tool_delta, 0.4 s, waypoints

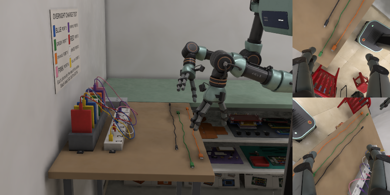R 202 400 1487, -8 79 -61, -56 -55 -63, 126, tips 0 -73 146, 12 71 147, -12 71 147. L 238 416 1125, -10 99 4, 87 7 49, 126, tips 0 72 146, 12 -71 147, -12 -72 147. Base. Camera 1398, 0 27 96, 100 -1 0

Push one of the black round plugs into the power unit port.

R488516498499503500468t500516500i500481499m500481499 L514488512498499504467t500485499i500521499m500519500 B500500500
